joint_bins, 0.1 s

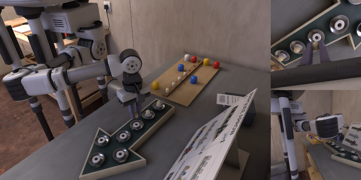R joints 96 91 -80 133 -82 96 -111, 543 -172 105, 0 1 -100, -53 -85 -1, 17. Torso joints 611. Base. Camera 831 -654 597, -42 72 -56, 89 46 -7

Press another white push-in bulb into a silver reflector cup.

128 128 128 128 128 128 128 0 128 128 128 128
